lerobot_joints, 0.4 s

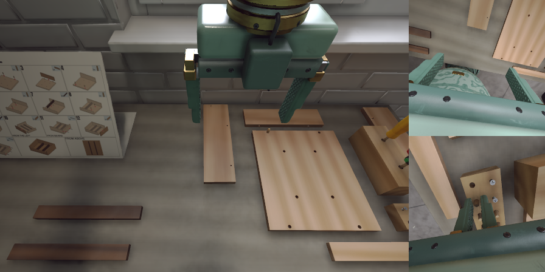R joints 62 110 -87 120 100 -63 120, 261 -523 44, 0 0 -100, 100 0 0, 15. L joints 135 5 -91 103 155 -102 128, 345 -50 331, 0 0 -100, 0 -100 0, 110. Torso joints 258. Base. Head 0 55. Camera 172 0 521, 57 0 -82, 0 -100 0
{"right_j1.pos": 61.8, "right_j2.pos": 109.6, "right_j3.pos": -87.3, "right_j4.pos": 119.9, "right_j5.pos": 100.1, "right_j6.pos": -63.1, "right_j7.pos": 120.3, "right_grip.pos": 13, "left_j1.pos": 135.1, "left_j2.pos": 4.9, "left_j3.pos": -91.2, "left_j4.pos": 102.7, "left_j5.pos": 155.2, "left_j6.pos": -102.1, "left_j7.pos": 127.6, "left_grip.pos": 100, "t1.pos": 257.5, "forward.pos": 0.0, "left.pos": 0.0, "turn_left.pos": 0.0, "pan.pos": 0.0, "tilt.pos": 55.0}

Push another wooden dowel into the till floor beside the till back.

{"right_j1.pos": 61.8, "right_j2.pos": 109.8, "right_j3.pos": -86.9, "right_j4.pos": 120.0, "right_j5.pos": 100.6, "right_j6.pos": -63.5, "right_j7.pos": 120.2, "right_grip.pos": 0, "left_j1.pos": 135.1, "left_j2.pos": 4.9, "left_j3.pos": -91.2, "left_j4.pos": 102.7, "left_j5.pos": 155.2, "left_j6.pos": -102.1, "left_j7.pos": 127.6, "left_grip.pos": 100, "t1.pos": 257.5, "forward.pos": 0.0, "left.pos": 0.0, "turn_left.pos": 0.0, "pan.pos": -0.1, "tilt.pos": 55.0}
